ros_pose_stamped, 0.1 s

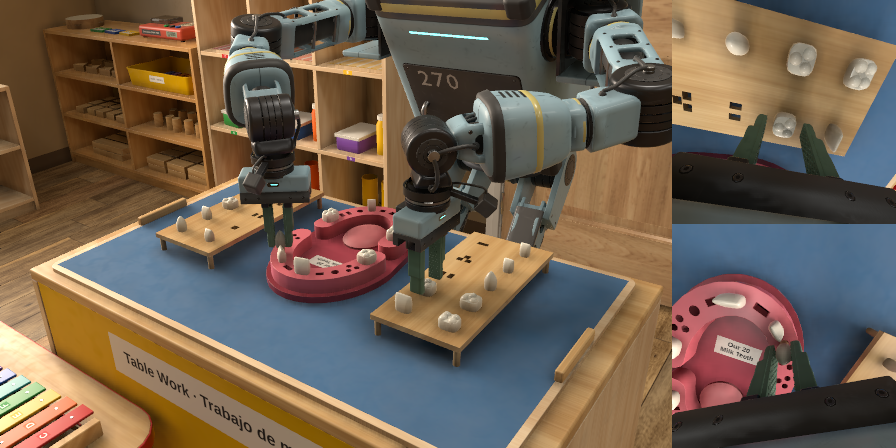R 613 -59 78, 1 1 -100, 58 -81 0, 18. L 579 203 69, 0 0 -100, 100 0 0, 41. Base. Camera 1343 658 586, -70 -57 -43, -62 79 -5
right_pose: {position: {x: 0.6133, y: -0.0591, z: 0.0775}, orientation: {x: -0.952, y: -0.305, z: -0.003, w: 0.002}}
right_gripper: {position: 0.0176}
left_pose: {position: {x: 0.5787, y: 0.2035, z: 0.0695}, orientation: {x: -0.708, y: -0.706, z: 0.001, w: 0.001}}
left_gripper: {position: 0.0415}
base: {forward: 0.0000, left: 0.0000, turn_left: 0.000}

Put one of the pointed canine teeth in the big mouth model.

right_pose: {position: {x: 0.6133, y: -0.0591, z: 0.0655}, orientation: {x: -0.952, y: -0.306, z: -0.004, w: 0.002}}
right_gripper: {position: 0.0095}
left_pose: {position: {x: 0.5786, y: 0.2035, z: 0.0615}, orientation: {x: -0.708, y: -0.706, z: 0.001, w: 0.001}}
base: {forward: -0.0001, left: 0.0000, turn_left: 0.000}
